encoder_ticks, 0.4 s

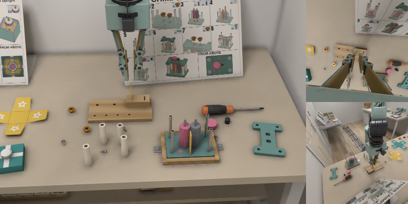R joints 35 41 89 -1 52 -35, 722 -489 139, -1 0 -100, 0 -100 0, 16. Torso joints 46. Base. Camera -322 -510 869, 77 -3 -63, -5 -100 0
2446,2509,3055,2039,2634,1654,16,46,0,0,2048

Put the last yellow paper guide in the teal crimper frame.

2445,2511,3058,2051,2622,1648,16,46,0,0,2048
